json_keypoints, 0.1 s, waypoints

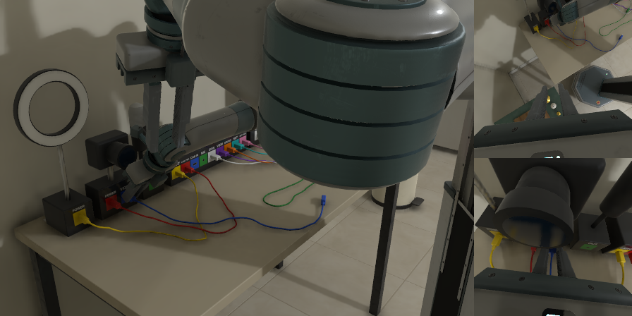R 687 -281 811, 51 -42 -75, -64 -77 0, 18. L 506 195 1161, 16 -31 -94, -89 -46 0, 28. Base. Camera 396 849 1425, 1 -91 -41, -100 -1 0
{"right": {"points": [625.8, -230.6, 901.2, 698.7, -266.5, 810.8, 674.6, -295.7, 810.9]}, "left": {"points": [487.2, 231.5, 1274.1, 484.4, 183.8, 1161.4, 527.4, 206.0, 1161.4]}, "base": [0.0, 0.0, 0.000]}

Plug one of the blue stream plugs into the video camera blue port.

{"right": {"points": [626.3, -231.1, 902.3, 702.7, -263.4, 812.5, 673.2, -299.7, 812.6]}, "left": {"points": [488.8, 230.5, 1274.1, 485.4, 183.5, 1161.1, 528.4, 205.6, 1161.0]}, "base": [-0.2, 0.1, 0.000]}
